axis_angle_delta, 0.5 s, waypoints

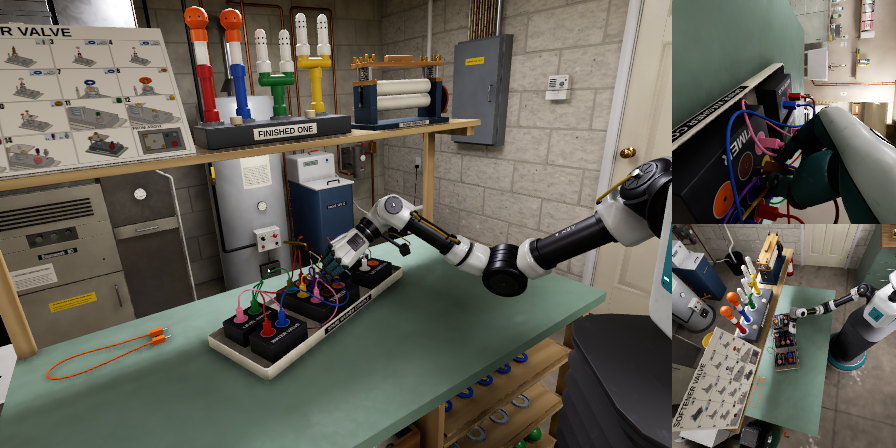R 657 -314 102, 68 -9 -73, 19 98 6, 3, tips 15 33 124, 17 57 126, 7 45 63, -10 43 56, -22 41 51. Base. Camera 427 539 547, 22 -92 -32, -98 -21 -6

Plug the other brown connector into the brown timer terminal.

position: 0.0 -0.1 -1.7; rotation: 0.44 -0.90 -0.01 2.8; gripper: 0.0; thumb: 0.1 1.4 -0.5; index: 0.2 -1.5 -0.6; middle: 0.0 0.0 0.0; ring: 0.0 0.0 0.0; little: 0.0 0.0 0.0
base: 0.0 0.0 0.0
